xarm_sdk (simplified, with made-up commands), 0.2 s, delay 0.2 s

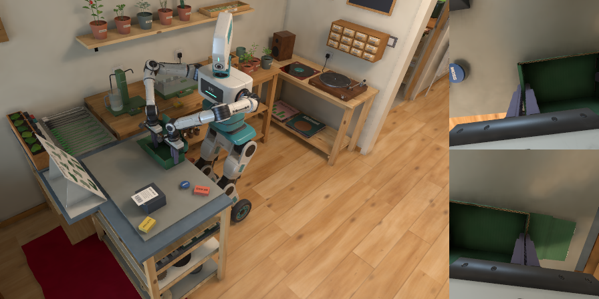R 487 -133 35, 0 0 -100, 2 -100 0, 2. L 484 77 44, 0 1 -100, 2 -100 -1, 8. Base. Camera 1265 1284 1307, -54 -55 -63, -74 67 5
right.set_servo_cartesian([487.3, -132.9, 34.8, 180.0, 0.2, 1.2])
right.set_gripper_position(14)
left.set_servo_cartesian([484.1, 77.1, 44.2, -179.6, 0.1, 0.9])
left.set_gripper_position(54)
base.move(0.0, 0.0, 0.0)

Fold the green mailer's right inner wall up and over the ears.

right.set_servo_cartesian([486.3, -132.4, 35.8, 180.0, -0.1, 1.4])
right.set_gripper_position(147)
left.set_servo_cartesian([484.0, 76.5, 43.9, -178.8, 0.1, 1.5])
left.set_gripper_position(0)
base.move(-0.2, 0.0, 0.0)
